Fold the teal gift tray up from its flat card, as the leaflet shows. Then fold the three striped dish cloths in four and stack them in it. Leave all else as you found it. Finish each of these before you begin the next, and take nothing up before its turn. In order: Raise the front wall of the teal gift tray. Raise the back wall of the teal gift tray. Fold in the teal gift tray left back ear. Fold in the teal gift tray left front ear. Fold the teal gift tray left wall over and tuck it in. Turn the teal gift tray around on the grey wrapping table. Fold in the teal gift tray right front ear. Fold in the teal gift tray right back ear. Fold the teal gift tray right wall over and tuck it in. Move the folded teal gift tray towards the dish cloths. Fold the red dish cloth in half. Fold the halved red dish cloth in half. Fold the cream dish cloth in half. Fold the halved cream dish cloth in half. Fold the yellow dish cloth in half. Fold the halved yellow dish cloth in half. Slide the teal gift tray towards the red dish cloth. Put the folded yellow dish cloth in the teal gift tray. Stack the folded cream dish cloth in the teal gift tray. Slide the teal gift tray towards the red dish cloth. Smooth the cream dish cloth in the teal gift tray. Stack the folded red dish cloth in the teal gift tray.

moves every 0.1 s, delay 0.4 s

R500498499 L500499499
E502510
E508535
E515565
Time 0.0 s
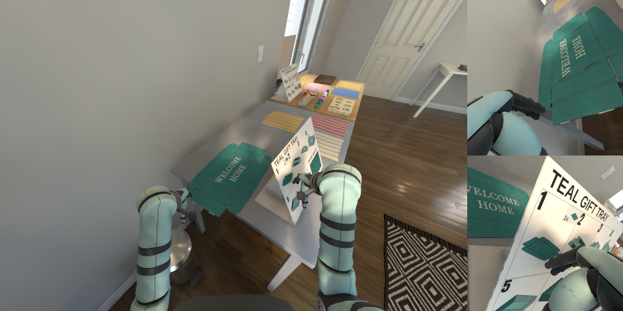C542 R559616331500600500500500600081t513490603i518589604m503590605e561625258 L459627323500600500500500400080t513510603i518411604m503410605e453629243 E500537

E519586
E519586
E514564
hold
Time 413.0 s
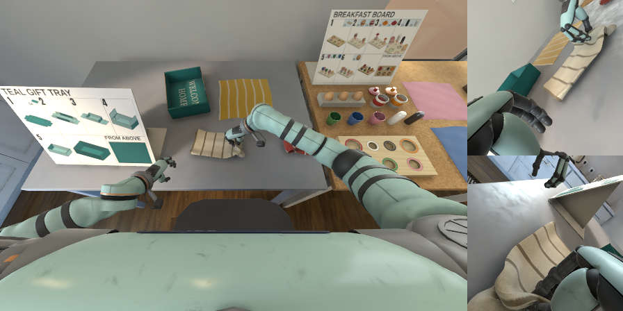C565 R500645332498600500400498505000t512520604i517532601m504532601e581598288 L442637298505598517474518405036t513485604i518436605m503436605e373581228 E500560

R495488501500501498500
R495488500500500498500
R495489500500500498500
R493491500499501497500
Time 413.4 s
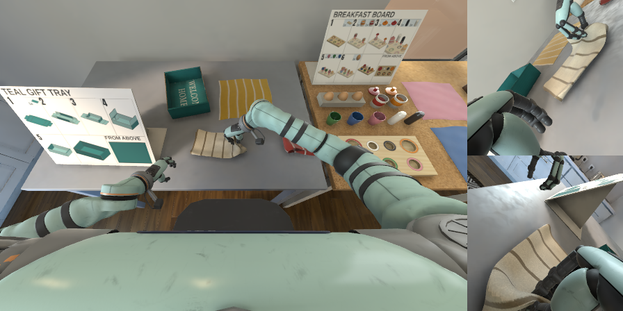C565 R499641332500600500400500507000t512520604i517532601m504532601e581597290 L442637298505598517474518405036t513485604i518436605m503436605e373581228 E500560

R491493501499501497500
R490494501500501497500
R490494501500501497500
R490494500500500497500
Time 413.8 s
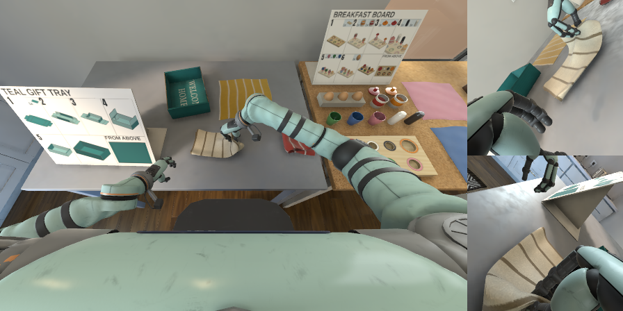C565 R496637333504600499400504508000t512520604i517532601m504532601e578593294 L442637298505598517474518405036t513485604i518436605m503436605e373581228 E500560

R491494500500500498500
R496496500
R499497499
hold
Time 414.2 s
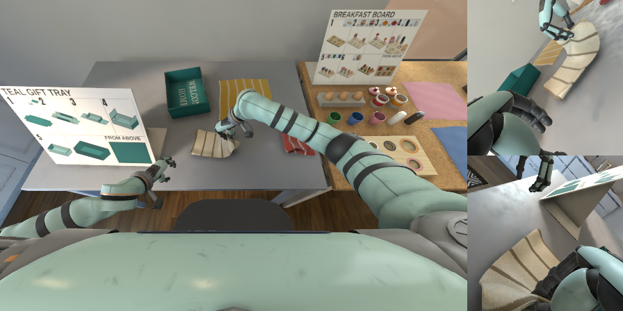C565 R492635333508600498401508509000t512520604i517532601m504532601e574592297 L442637298505598517474518405036t513485604i518436605m503436605e373581228 E500560

hold
hold
R494500500500501498500
R488501501500501496500
R486501501500501496500
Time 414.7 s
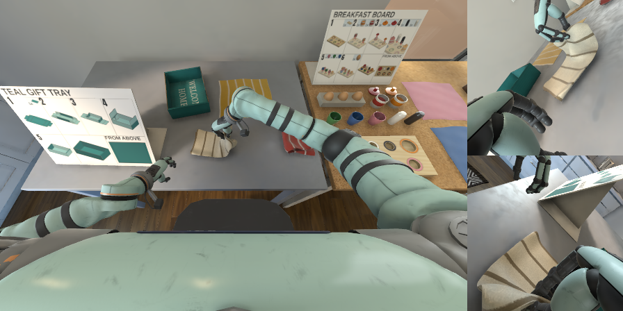C565 R490634334510600498401510509000t512520604i517532601m504532601e572590298 L442637298505598517474518405036t513485604i518436605m503436605e373581228 E500560

R485500501501501496500
R486500501501500496500
R487501501500500496500
R488503501500501496500
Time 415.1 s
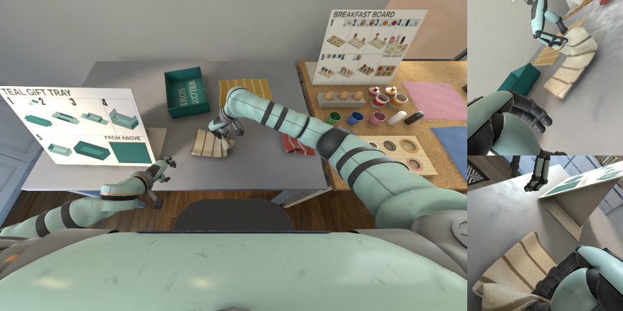C565 R486634334513599498401514510000t512520604i517532601m504532601e568589300 L442637298505598517474518405036t513485604i518436605m503436605e373581228 E500560

R490505501500500495500
R491505501500500495500
R491505501500500495500
R491506500500500495500
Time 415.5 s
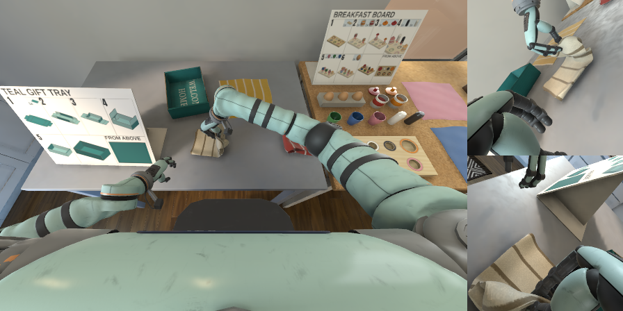C565 R479636335521598498403521511000t512520604i517532601m504532601e557587302 L442637298505598517474518405036t513485604i518436605m503436605e373581228 E500560

R491505500500500496500
R494504500500500497500
R496504500
R497504500
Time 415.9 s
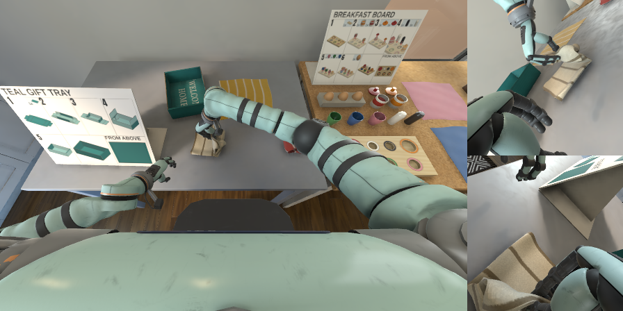C565 R475639336529596497405529511000t512520604i517532601m504532602e549584302 L442637298505598517474518405036t513485604i518436605m503436605e373581228 E500560

R498504500
R497504500
R497504500
hold
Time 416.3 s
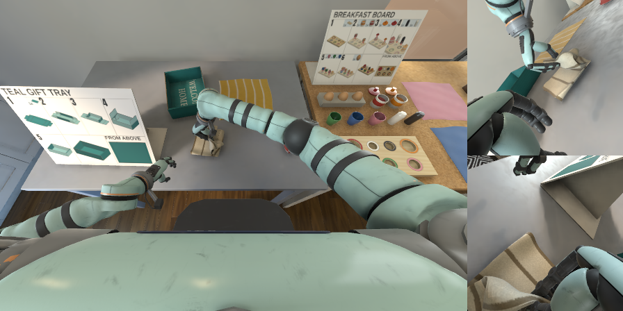C565 R473642336531595497406532510000t512520604i517532601m504532602e544584302 L442637298505598517474518405036t513485604i518436605m503436605e373581228 E500560

hold
hold
hold
Rt504530489m501496497
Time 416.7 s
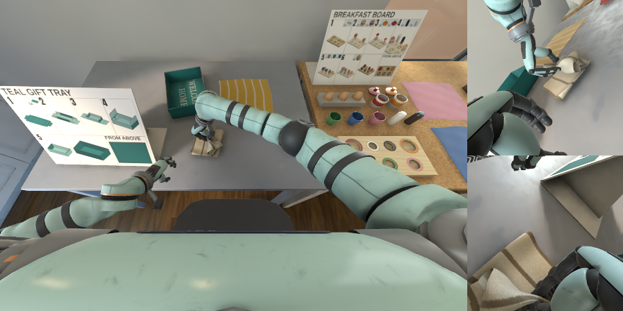C565 R471644337531595497406532511000t512520604i517532601m504532602e542584301 L442637298505598517474518405036t513485604i518436605m503436605e373581228 E500560

R500498499t503524493i499495497m500503500
Rt502510498i501514503m499516503
R500498498500500501500t501499501i502527505m499524504
Rt501495501i501522502m500519502
R501497499i499518501m500514501
Ri499506499
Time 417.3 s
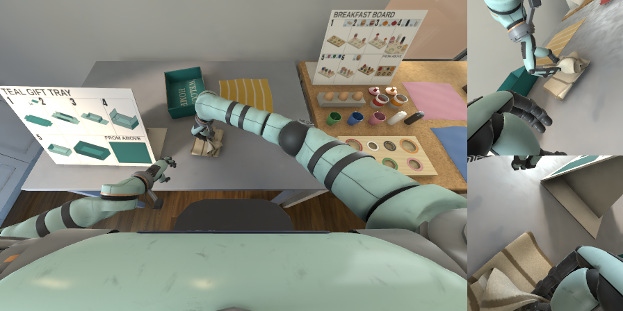C565 R471644337531595497406532511000t511521604i517533602m504534602e541584301 L442637298505598517474518405036t513485604i518436605m503436605e373581228 E500560

R500498499t500501500i499500500m500501500
R500498499t500496500i500503500m500504500
R500497499t500490500i500509500m500510500
R499497499t500485500i500515500m500515500
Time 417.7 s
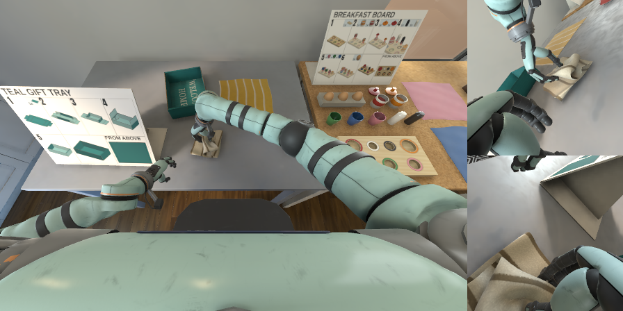C565 R471644336531595497405531510024t512520604i518558606m503557605e542584301 L442637298505598517474518405036t513485604i518436605m503436605e373581228 E500560

Rt500483500i500517500m500517500
R499498499
hold
R499497499
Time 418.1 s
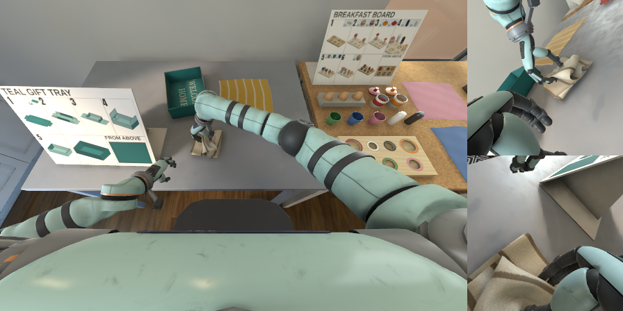C565 R470643337531595497405531511039t512514604i518565606m503565605e541584301 L442637298505598517474518405036t513485604i518436605m503436605e373581228 E500560

hold
R500497499
hold
R499498500
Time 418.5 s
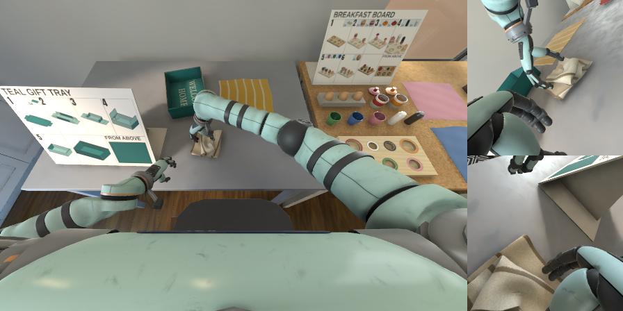C565 R470643337531595497405531511066t512500604i518579606m503579605e541584301 L442637298505598517474518405036t513485604i518436605m503436605e373581228 E500560

R499498500
hold
hold
hold
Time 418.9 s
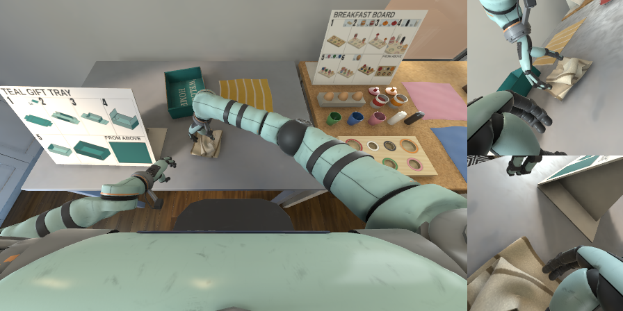C565 R469642337531595497405531510068t512499604i518580606m503580605e540583301 L442637298505598517474518405036t513485604i518436605m503436605e373581228 E500560

R504490498501501506500t500506500i500496500m500495500
R506481497501502512500
R508479496501502514500i500496500m500495500
R509481495501502514500t500506500i500494500m500493500
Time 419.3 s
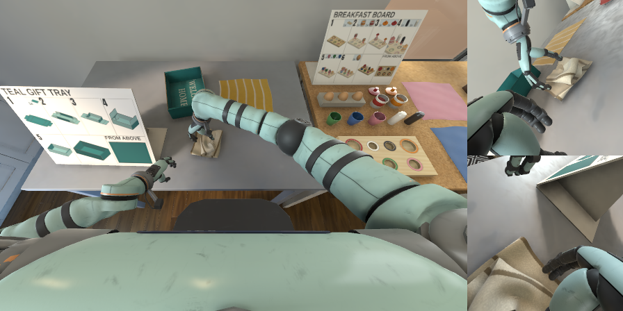C565 R469642337531595497405531510068t512499604i518580606m503580605e539583301 L442637298505598517474518405036t513485604i518436605m503436605e373581228 E500560

R509489493502503513500t500510500i500490500m500489500
R510498491503504513500t500511500i500489500m500488500
R511501490503504514500t500504500i500491500m500495500
R511502490503504514500t500503500m500496500
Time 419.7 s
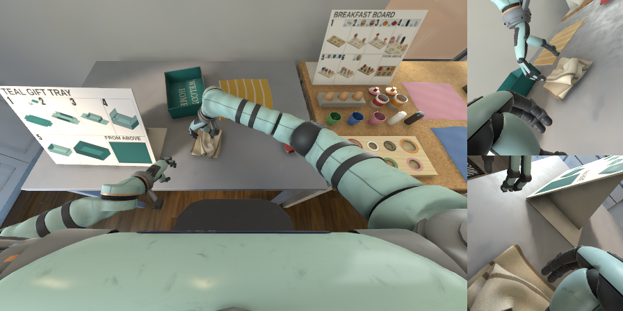C565 R470635336514599498402514513058t512505604i518575606m503574605e550586301 L442637298505598517474518405036t513485604i518436605m503436605e373581228 E500560

R511503489503505513500t500499500i500499500m500499500
R511503489503505513500t501508499i500495499m500496499
R511502490503504513500t500501500i500499500m500499500
R511502490503504513500t500506499i500495499m500498499
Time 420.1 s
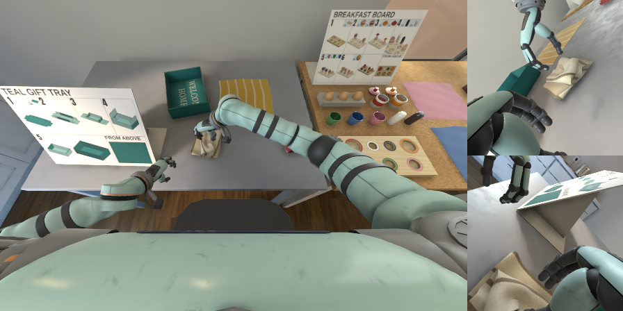C565 R474635332491600503402491520037t512514604i518563606m503563605e566596294 L442637298505598517474518405036t513485604i518436605m503436605e373581228 E500560

R511503490504504514500t500499500i500501500m500501500
R511503489504504514500
R511503489503505513500
R510504490503504512500
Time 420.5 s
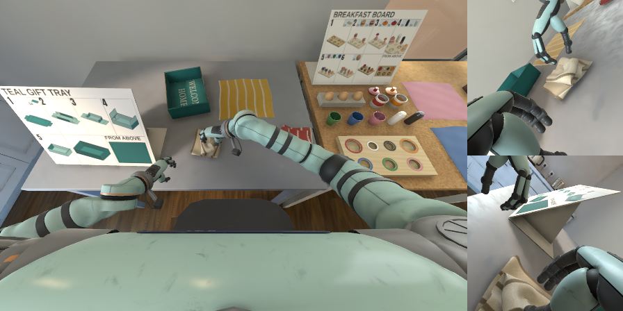C565 R478636328475596508407474525031t513517604i517561605m503561605e573603287 L442637298505598517474518405036t513485604i518436605m503436605e373581228 E500560

R505506494502502508500
R500507499
R498507501
R498506500
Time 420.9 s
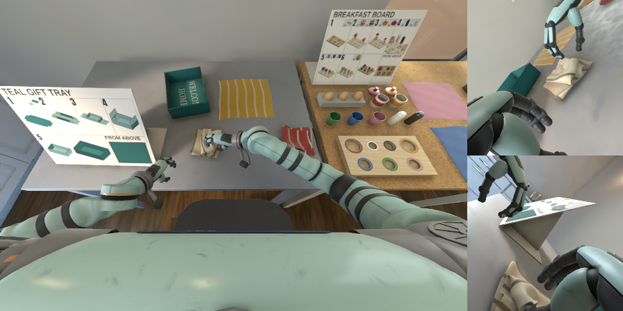C565 R482638324455588517417452529032t513517604i518561605m503562605e582611272 L442637298505598517474518405036t513485604i518436605m503436605e373581228 E500560

R498506500
R498506500
R497503501
R495500502
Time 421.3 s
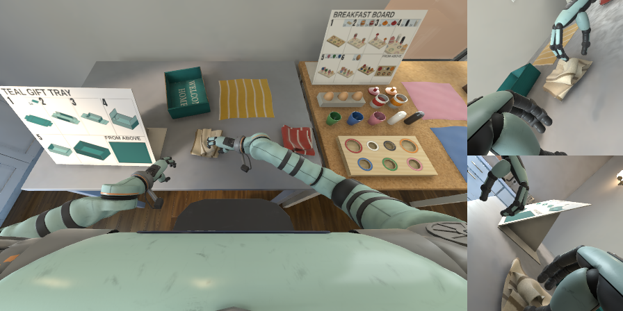C565 R481641324453587517419450530032t513517604i518561605m503562605e582611271 L442637298505598517474518405036t513485604i518436605m503436605e373581228 E500560

R494499502e491503500
R494498502
R494499502
R494499502
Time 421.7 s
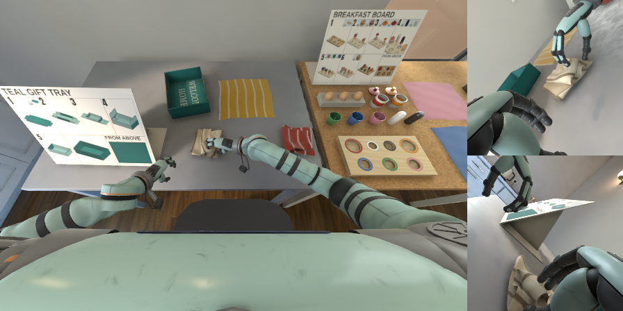C565 R479643325453587517419450529032t513517604i518561605m503562605e580611272 L442637298505598517474518405036t513485604i518436605m503436605e373581228 E500560

R494498502
R495498502
R497499501
hold
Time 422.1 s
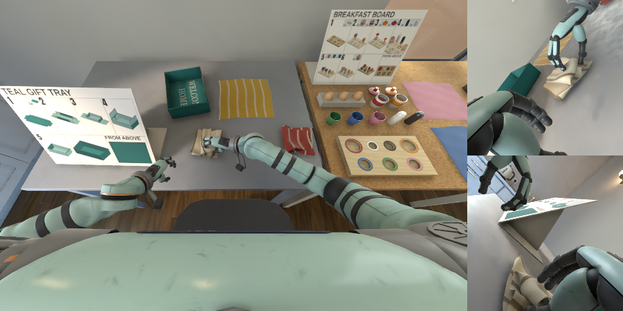C565 R476643326453587517419450529032t513517604i518561605m503562605e576612273 L442637298505598517474518405036t513485604i518436605m503436605e373581228 E500560

hold
R501498499
Rt500497500i500504500m500503500
R500498501500499502500t500496500m500504500
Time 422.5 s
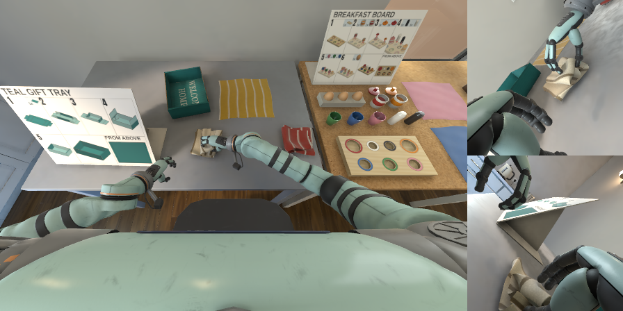C565 R475644327453587517418450529032t513517604i518561605m503562605e575612274 L442637298505598517474518405036t513485604i518436605m503436605e373581228 E500560

R499497502501497503500i500504500
R499497503501496503500
R499497504501496503500
R499497504501497503500
R499497503501497503500
R499497504
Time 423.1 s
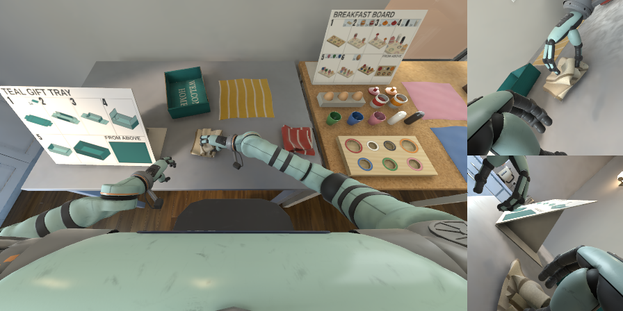C565 R474643328450585516419448527039t513514604i518565605m503565605e576609278 L442637298505598517474518405036t513485604i518436605m503436605e373581229 E500560

R499498504
R500498504
R500498505
R499498505
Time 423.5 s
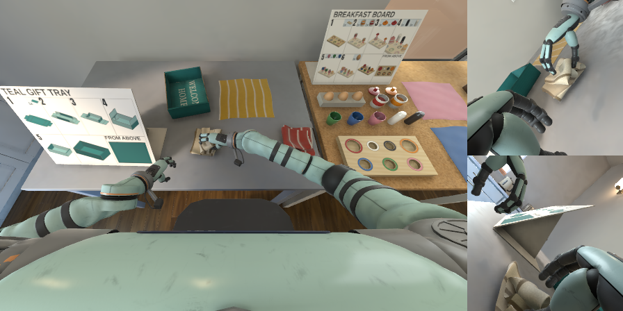C565 R473642330446583515420444522040t513513604i518566605m503566605e576607281 L442637298505598517474518405036t513485604i518436605m503436605e373581228 E500560

R499498505
R500498505
R500499504
hold
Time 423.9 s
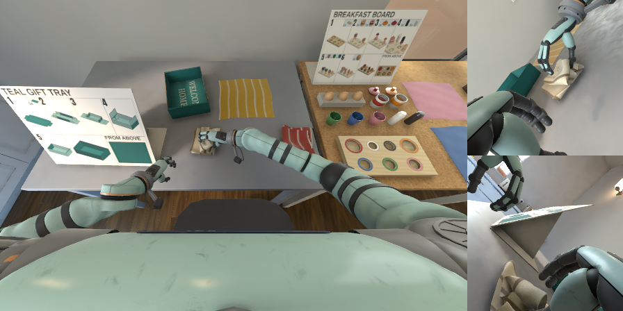C565 R472642332446583515420444522040t513513604i518566605m503566605e574606282 L442637298505598517474518405036t513485604i518436605m503436605e373581228 E500560

R500498500
hold
hold
R505496496500499500500 L502498500
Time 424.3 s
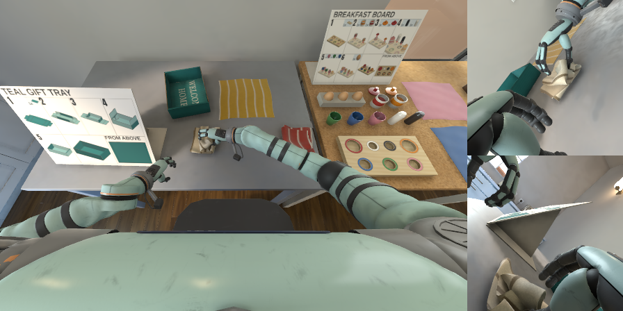C565 R472642334446583515420444522040t513513604i518566605m503566605e572606283 L442637298505598517474518405036t513485604i518436605m503436605e373581228 E500560

R508494494500498500500 L504497501
R509494493500497500500 L505496501
R509494493500497500500 L506496501
R509494493500498500500 L505497501
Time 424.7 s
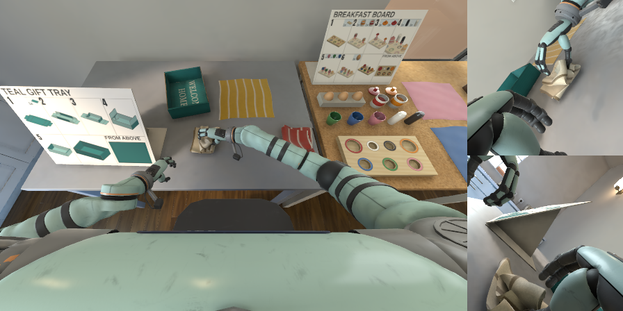C565 R472642334446583515420444522040t513513604i518566605m503566605e572606283 L442637298505598517474518405036t513485604i518436605m503436605e373581228 E500560

R509493494500497500500t500503500i500497500m500498500 L506497502
R510494500500496500500t500505500m500499500 L511495507500502501500
R513495507500495499500t501515498i500491499m500495499 L515494512500503501500
R514494509499495499500t500503500i500498500m500499500 L517494515500503500500
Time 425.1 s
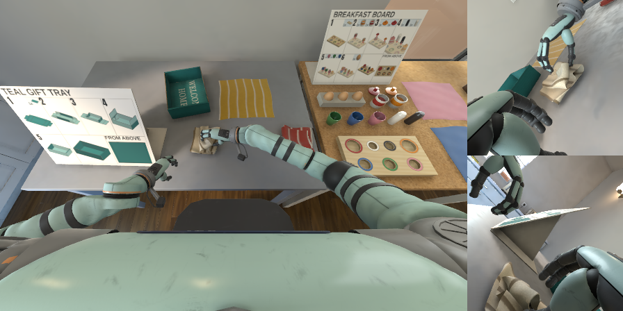C565 R476640332446583513419444519040t513513604i518566605m503566605e576605282 L444636299505598517474518405036t513485604i518436605m503436605e374583229 E500560

R514494509499495500500t501512498i500492499m500495500 L518494515500503500500
R514495509500494500500t499493501i500503501m500500501 L517494515500503500500
R514495509500494499500 L517493514500503500500
R514495509500495499500 L517494514500503500500
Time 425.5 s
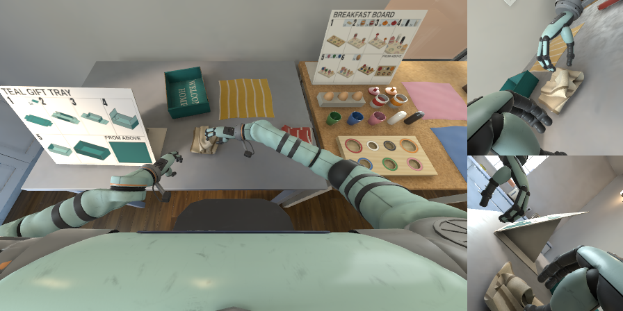C565 R481638333446584508417445513026t513523603i518559605m503562604e580603283 L450635304505599516471517406036t513485604i518436605m503436605e377589237 E500560

R514495509500495499500i500502500m500501500 L517494515500503500500
R514495509500494499500t500499500 L518493515501504499500
R513495509500495499500 L516494513
R508496505 L510496507500502500500
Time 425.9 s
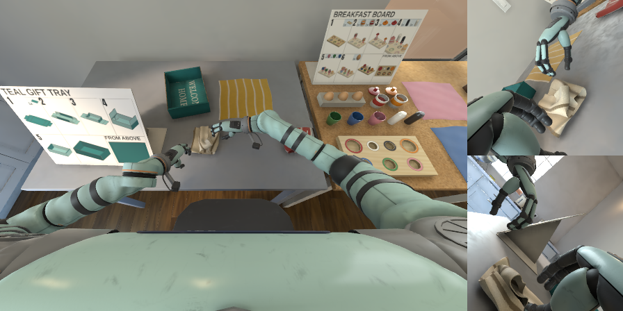C565 R486636337446584504416446507031t513518604i518561606m503562605e580602285 L456633310505599516467517407036t513485604i518436605m503436605e380593243 E500560

R502497500500499500500 Le501498508
L500498499
hold
R499499499t500498500i500502500m500502500 L499499498
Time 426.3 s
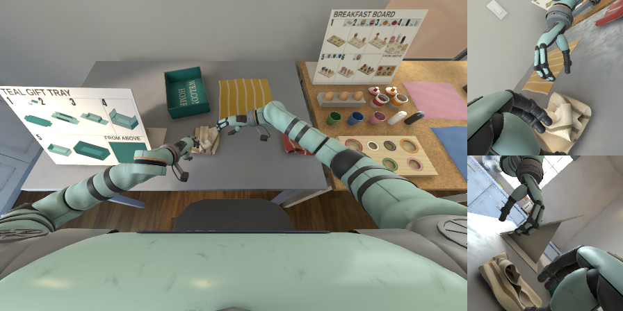C565 R492635341447585500415447501034t512516604i518562605m503562605e580599288 L463631316506599516463517409036t513485604i518436605m503436605e386597253 E500560

R495501498 L496500492500499500500
R489502496 L492501486
R486503496501500499500 L489501483500499500500
R486503496e491499504 L488501482
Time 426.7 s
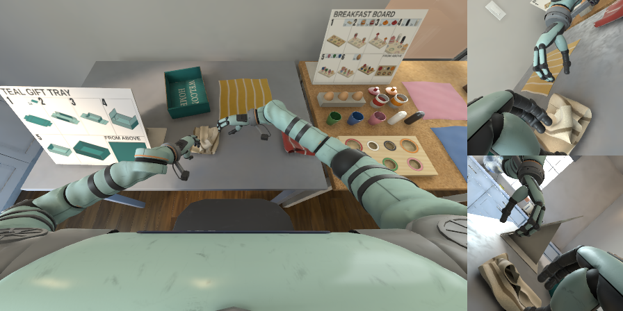C565 R492634341447585500415447501034t512516604i518563605m503563605e580599288 L463631316506599516462517409036t513485604i518436605m503436605e385596254 E500560

R486502495 L489502482501499500500
R487503495 L490502482500498500500
R487503496 L489502482
R487502497 L490502483500499500500
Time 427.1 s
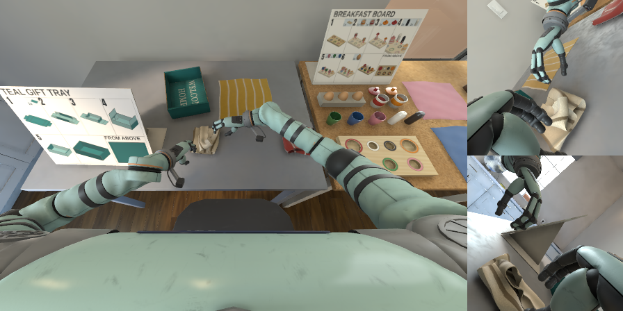C565 R486636340447585500415447500037t512515604i518564605m503564605e577599289 L459632309506598516464517408036t513485604i518436605m503436605e381593246 E500560

R489502497 L493501487
R493502498 L495500491
R495502499 L497500492500500500500e503504482
R494502499 L498500493e512516468
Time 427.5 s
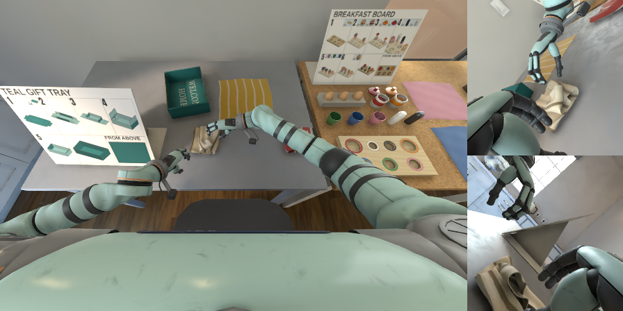C565 R481638339447585500415447500037t512515604i518564605m503564605e573600289 L454633303506598516466517408036t513485604i518436605m503436605e378591240 E500560

R494502498 L498500492e523525457
R494502498 L497500492e535530450
R495502499 L497500493e552535445
R495502499 L496500493e563533448
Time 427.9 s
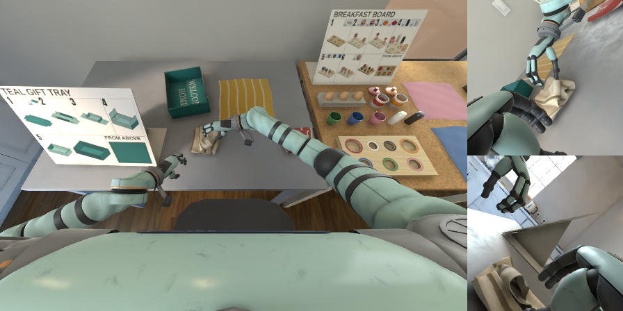C565 R476640338447585500415447500037t512515604i518564605m503564605e569601290 L452634299507598516466518408036t513485604i518436605m503436605e379592228 E500560

R494501499 L497500495e544519468
R495500500 Le517506489
R494499500
R493499500 L500499499
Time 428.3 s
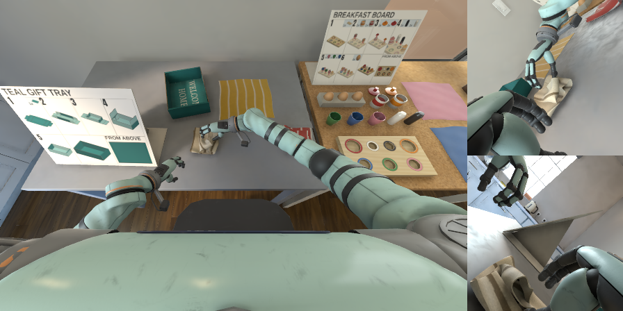C565 R474642338447585500415447500037t512515604i518564605m503564605e566601290 L450634296507598516466518408036t513485604i518436605m503436605e393602211 E500560

R494500500
R495499499
R494499499
R494499499
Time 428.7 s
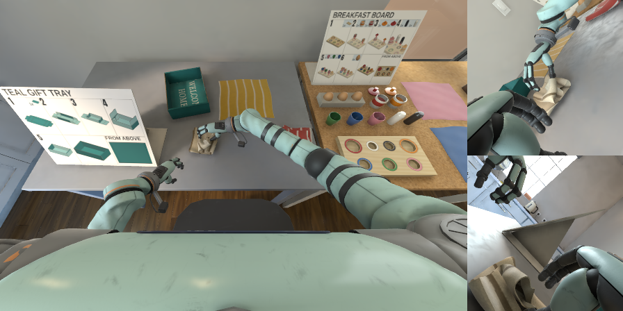C565 R471642338447585500415447500037t512515604i518564605m503564605e562601290 L449635295506598516466518408036t513485604i518436605m503436605e404607203 E500560

R494499500
R495499500
R497499499
hold
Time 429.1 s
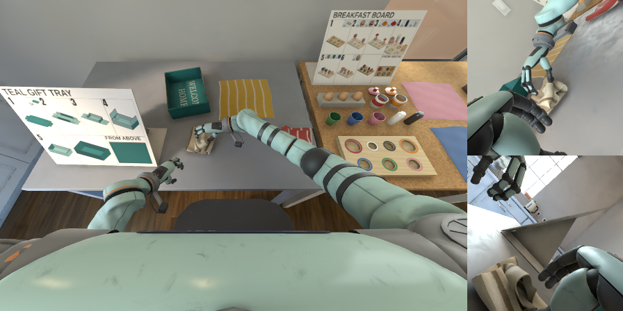C565 R468643339447585500415447500037t512514604i518564605m503564605e559601291 L449635295506598516466518408036t513485604i518436605m503436605e404607203 E500560

R501498499
hold
hold
hold
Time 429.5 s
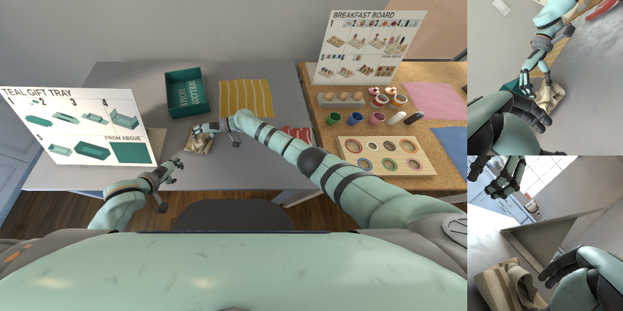C565 R466643339447585500415447500037t512514604i518564605m503564605e558600291 L449635295506598516466518408036t513485604i518436605m503436605e404607203 E500560

R500498499500500496500
R499498498500500492500
R498498498500500491500
R499498498500500492500t500501500i500499500m500499500
R499498499500500492500
R499500499500500491500
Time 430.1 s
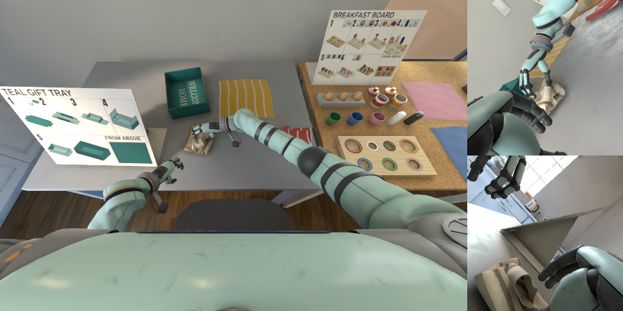C565 R466643339451587500413451500037t512514604i518564605m503564605e558599293 L449635295506598516466518408036t513485604i518436605m503436605e404607203 E500560

R498500498500500491500e497485513
R498499499500500491500t500502500i500498500m500498500
R500499499500500491500t501506499i500495499
R501500499500500492500t500502500i500498500m500498500
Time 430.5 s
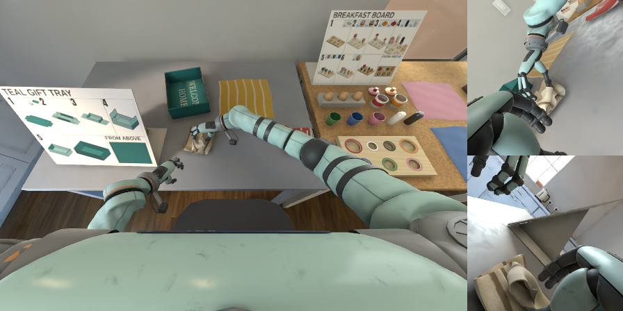C565 R465643338463593500407463500036t512515604i518564605m503564605e558594297 L449635295506598516466518408036t513485604i518436605m503436605e404607203 E500560

R501499499500500495500t500501500i500498500
R502499499t501513497i500491498m500495498
R503499499500500501500t502526492i500483495m500490497
R503499499500500504500t503530488i499480493m501488496
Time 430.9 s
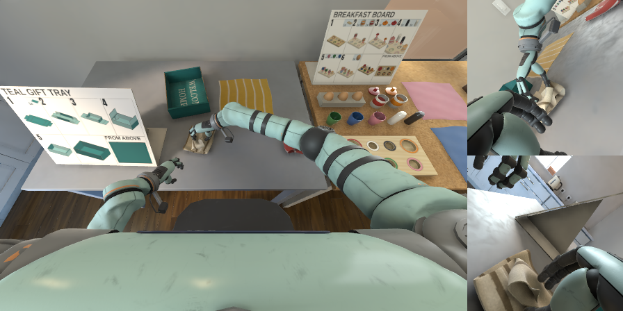C565 R465644338475597500403475501032t513517604i518562605m503562605e557589300 L449635295506598516466518408036t513485604i518436605m503436605e404607203 E500560

R502498499500500507500t503522490i499485494m501490497
R502498499500500508500t502516493i499488496m500493499
R503499499501500509500i500486495m500494499
R503500499501500509500t503517492i500485495m500494499
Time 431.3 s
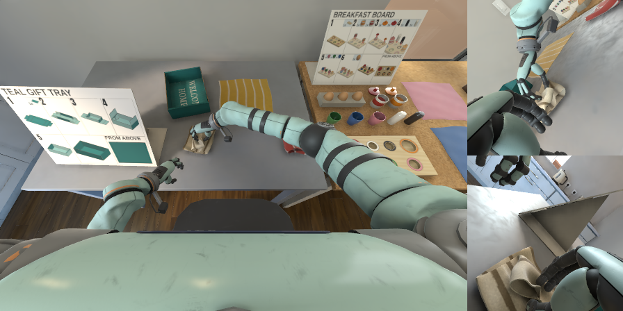C565 R466644338478598500402478501013t514529602i518552603m503557604e556588301 L450635295506598516466518408036t513485604i518436605m503436605e404607203 E500560

R503500499500500509500t503519490i500483493m500493498
R503500499500500509500t503520490i500482493m500492498
R502499499500500508500t503521489i501481492m500492497
R502499499500500506500
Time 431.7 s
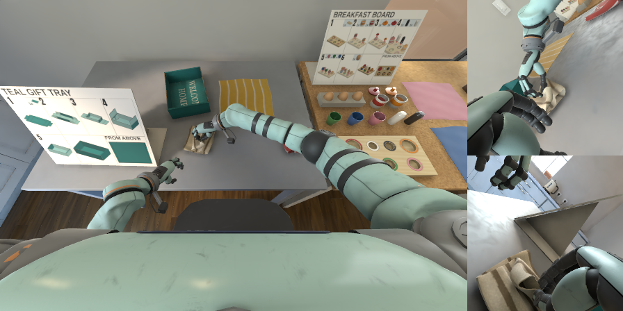C565 R466644338467594500406467500000t513537600i516549603m504549603e559592298 L449635295506598516466518408036t513485604i518436605m503436605e404607203 E500560

Rt503523488i501480491m501492497
hold
Rm500491496
Rt504524487i501479490m500491496
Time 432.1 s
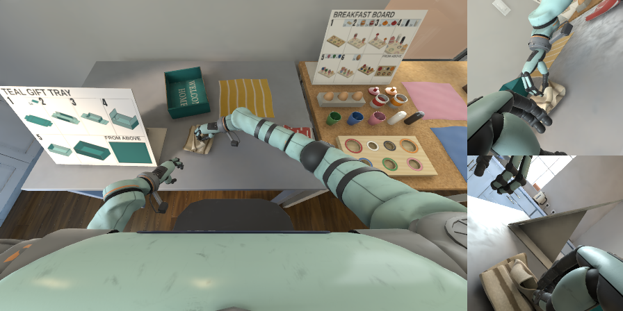C565 R466644338455589500411455500000t513536601i516548604m503547604e559598293 L449635295506598516466518408036t513485604i518436605m503436605e404607203 E500560

hold
Ri501478490m501491496
hold
Rt503525486
